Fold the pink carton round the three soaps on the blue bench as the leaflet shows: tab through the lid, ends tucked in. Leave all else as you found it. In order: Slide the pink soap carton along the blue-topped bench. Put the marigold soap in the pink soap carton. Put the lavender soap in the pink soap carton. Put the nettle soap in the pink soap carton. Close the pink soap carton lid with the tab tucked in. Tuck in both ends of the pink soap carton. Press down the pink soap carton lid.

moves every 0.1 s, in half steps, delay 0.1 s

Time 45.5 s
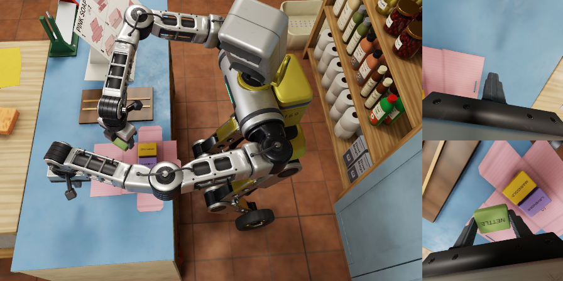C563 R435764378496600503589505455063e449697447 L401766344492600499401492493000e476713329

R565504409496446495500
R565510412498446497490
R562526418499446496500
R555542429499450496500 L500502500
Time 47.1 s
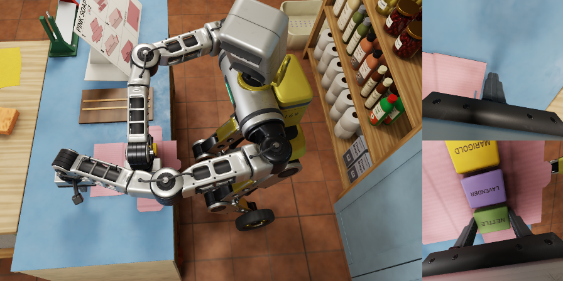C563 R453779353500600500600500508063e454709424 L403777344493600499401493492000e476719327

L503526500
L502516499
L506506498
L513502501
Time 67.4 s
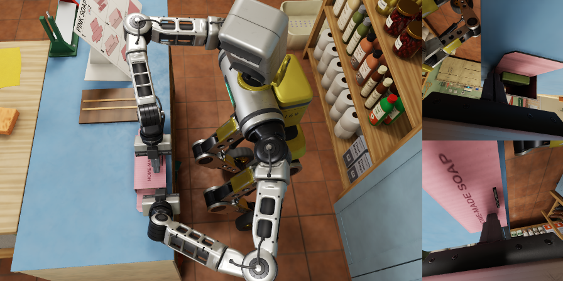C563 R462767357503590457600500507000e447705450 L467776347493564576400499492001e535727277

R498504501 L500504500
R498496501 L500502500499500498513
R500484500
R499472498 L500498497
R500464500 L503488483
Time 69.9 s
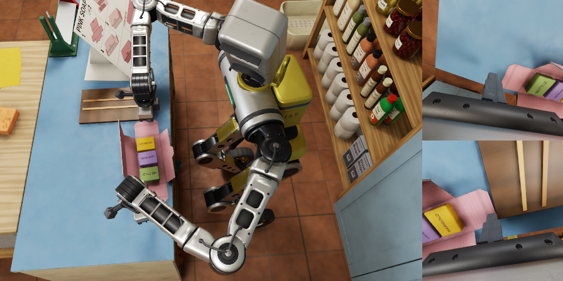C563 R451777412500600500493500600000e450710483 L459769324507600502479500598000e514718283

L495546496499512506500
L498532497
hold
hold
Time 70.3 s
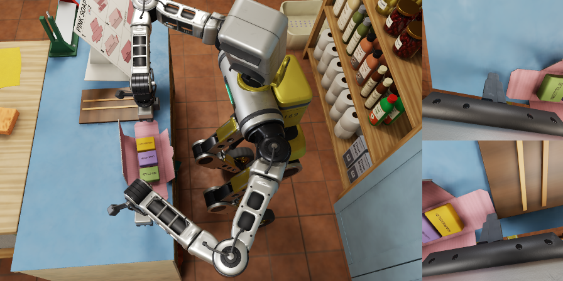C563 R451777412500600500493500600000e450710483 L457777323500600500493500600000e517721282

hold
hold
hold
L501500502
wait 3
R500462493 L502484503
R503424483500504500500 L506470505502496499500
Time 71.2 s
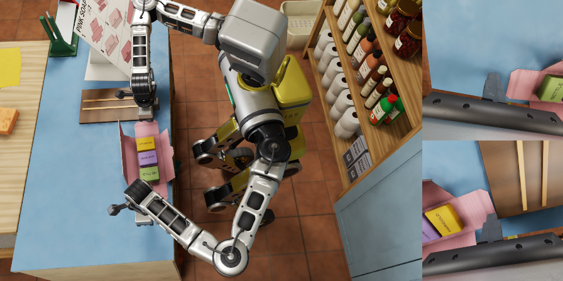C563 R451777412500600500493500600000e450710483 L457777323500600500493500600000e517721282

R510416463495524494500 L515466511505480489500
R517428446489548485540 L522470516509462479540
R519444427486560483540e493476466 L522474524514454475500
R521460413482562486540e491480457 L524474527517452476500
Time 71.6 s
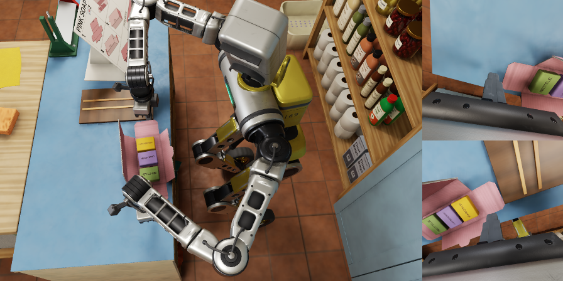C563 R453761404505600495511504599010e450704479 L460771326507600504478498598000e516719282

R521476406481562487540e492488454 L525478529519454474500
R519490403479562488540 L527482530520454476500
R515500401477562492524 L526482533522452479500
R512510400477562495500 L525482534524452482500
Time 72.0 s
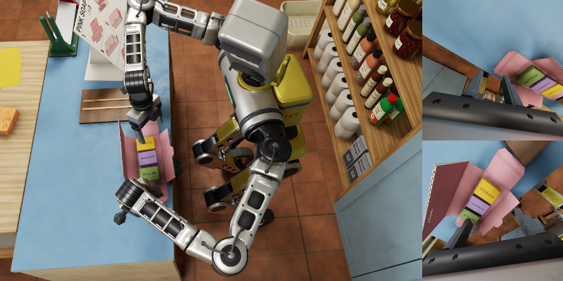C563 R457755385509597479555513583090e448701468 L466766332521595522445493583040e516719282

R500524404476562498500 L523486535526454484500
R490538414476562500500 L520486535525454487500
R477558438477562502500 L517488537525454487500
R469572461478558504500 L515490538529452489500
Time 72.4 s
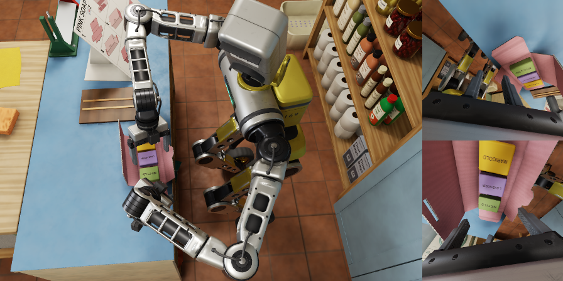C563 R457760364497592461586523546102e447703457 L471762339520587546419488557040e523721280

R473566480485536503500 L514492539530452493500
R484550492 L512494538528454495500
R493536500 L508498539529454496500
R497528502499500498500 L504500539532454499500
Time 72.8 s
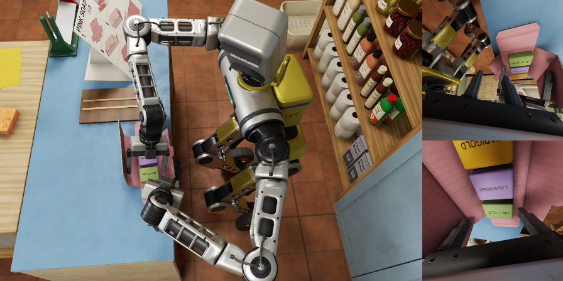C563 R452772359484587454594527519102e446710453 L474760348505574567404486522040e535722277

R498524501502500486500 L498504538531452502500
R497526500506500471500 L493508535528456505500
R496530501509500464500 L492506520517472503500
R497532500508500467500
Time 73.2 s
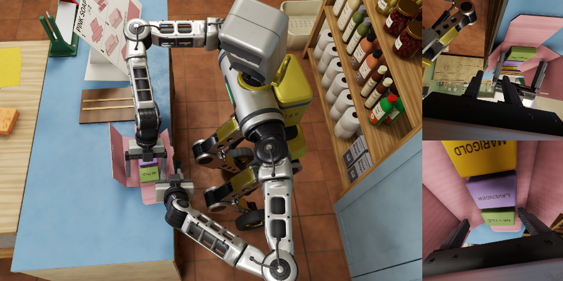C563 R451777359493589455597517519102e446714453 L474761356479557579402484485040e547722276

R498524501505500479500
hold
hold
hold
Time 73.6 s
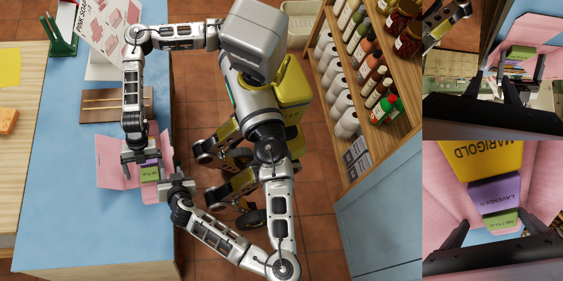C563 R451779358508590458598500520102e446718453 L473761357475555580403485480040e548722276

L497518507
L495536511
L496542508e484508502
L495534504499500498500
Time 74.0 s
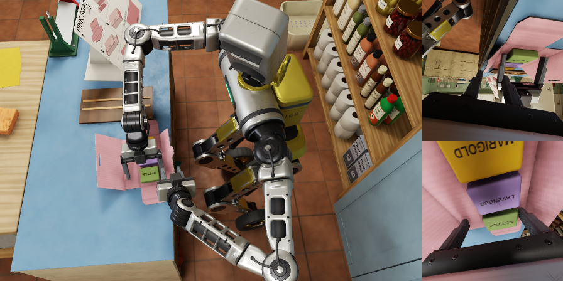C563 R451779358508590458598500520102e446718453 L473765358475555580403485481040e546724276

L483520497496500491500
L474510494493498483500
L470500492493498483500
L473500493492498486500
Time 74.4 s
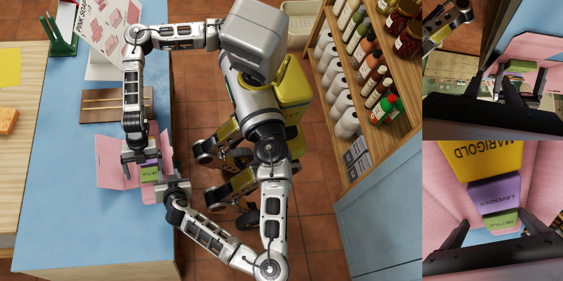C563 R451779358508590458598500520102e446718453 L470770358479559578402490481040e541725276

L477504489493500487500
L486514488497500490472
L505526489
L521532492499498498500
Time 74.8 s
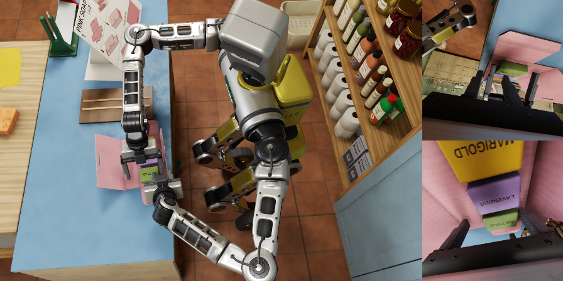C563 R451779358508590458598500520102e446718453 L466771356485564576402499481032e535726277

L513526493
hold
L499504498
hold
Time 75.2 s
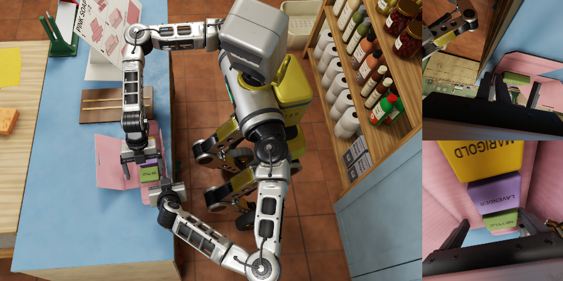C563 R451779358508590458598500519101e446718453 L469776355485564575402500480013e537726277

L499502498500500500487
hold
hold
L500500500
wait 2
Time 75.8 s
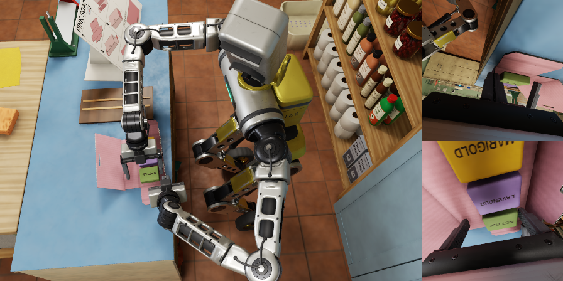C563 R451779358508590458598500519101e446718453 L469776355485564575402499481001e537726277

R501500502
R498480501
R494446499
R490418497501500502460e501450502
R482410496501500502460 L499500496
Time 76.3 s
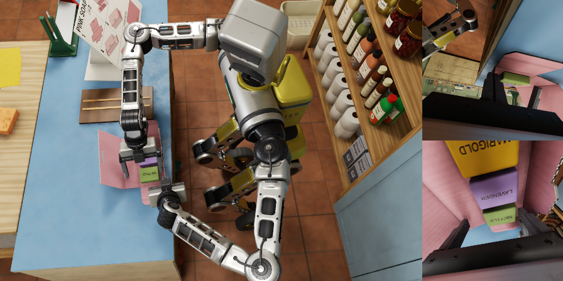C563 R450774358508591458598500519102e446715453 L469776355485564575402500481001e537726277

R469414491500500503460 L500500490
R451428483498500501460 L497502482
R438442478500500500460 L499502478
R424460473501500502476 L498500477
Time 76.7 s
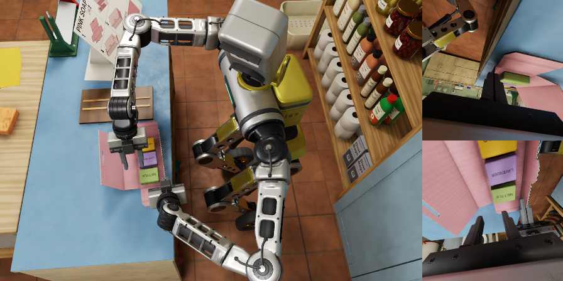C563 R444756357507591458598501519024e446706451 L469776353485564575402500481001e538726277

R417474471 L498500477
R413486471 L499500481
R413498474 L499502486
R416518476
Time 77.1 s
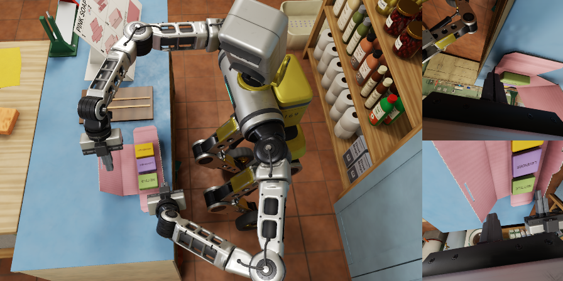C563 R426749351507591459598502519000e448706441 L468776349485564575402500481001e540726276

R426540482498502504500
R453566489 L500504500
R479578495 L500506500
R494556499
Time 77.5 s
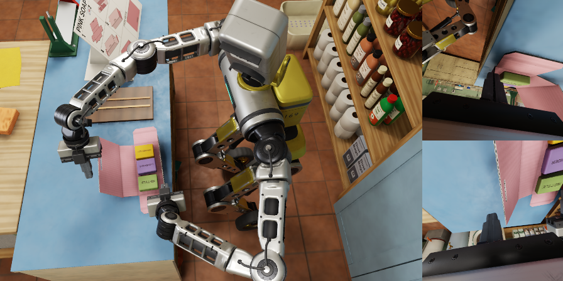C563 R412757347506591458598503519000e452711428 L468776348485564575402499481001e540726276

hold
hold
R499502498
hold
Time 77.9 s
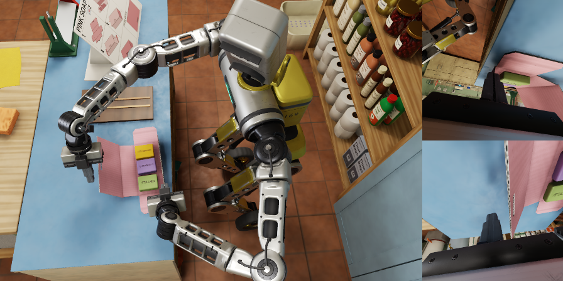C563 R411764347505591458598503519000e452715428 L468776348485564575402499481001e541726276

hold
R515484504
R533468508
R548462512500500497500
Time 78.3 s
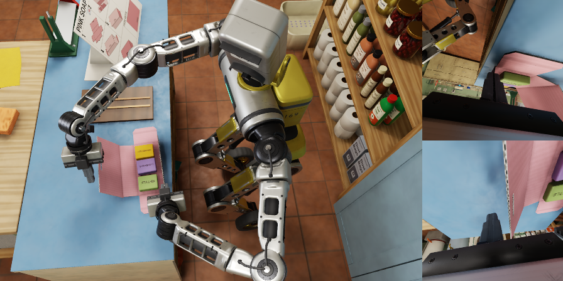C563 R412763347505591458598503519000e451714429 L468776348485564575402500481001e541726276

R555468512501500494500
R557474511501498494500
R557480511502498496500
R567484514
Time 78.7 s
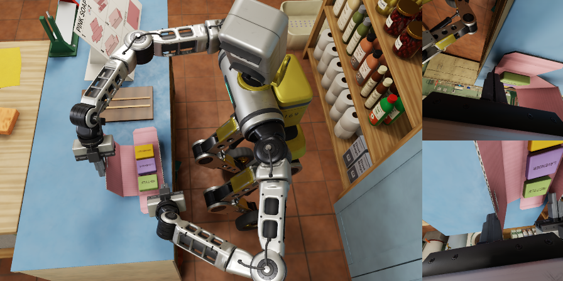C563 R423755350507591458598501519000e448710439 L468776348485564575402499481001e540726276

R579488514
R585498515e496482535
R585506515e498482531
R578514516
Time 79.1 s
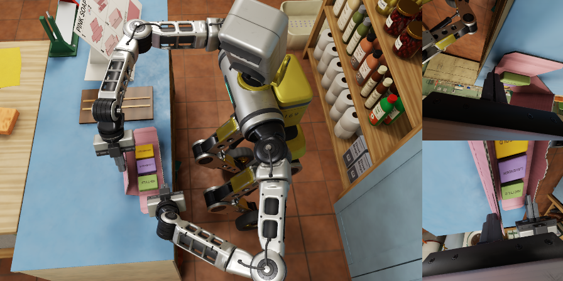C563 R439753353507591459598501519000e447706446 L468776348485564575402499481001e541726276

R569518514
R561524513
R551528510
R540530508
